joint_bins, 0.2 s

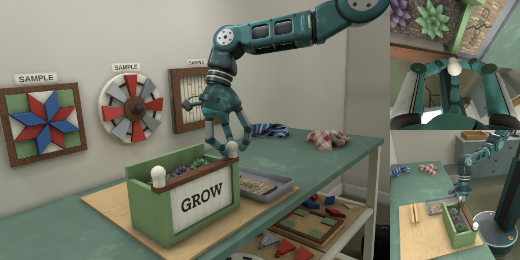R joints -22 47 39 20 -71 123, 576 202 172, -7 -27 -96, -26 -93 28, 29, tips 0 -24 153, 19 11 153, -19 11 153. Torso joints 840. Base. Camera 165 751 361, 68 -70 -21, -72 -69 -7

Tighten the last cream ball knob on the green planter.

129 132 118 140 99 45 58 128 127 128 129 128 128 128 128 128 128 128 128 128
